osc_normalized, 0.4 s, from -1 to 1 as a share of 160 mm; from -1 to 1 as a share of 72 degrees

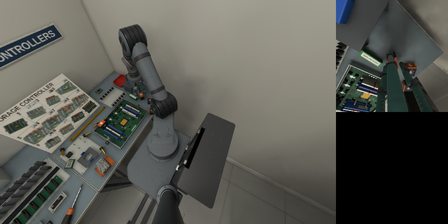R 454 -296 40, -2 1 -100, -18 -98 0, 48. Base. Camera -27 110 751, 25 -44 -86, -87 -49 0

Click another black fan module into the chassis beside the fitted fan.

[0.003, -0.005, -0.002, 0.000, 0.000, 0.000, 0.57, 0.000, 0.000, 0.000]
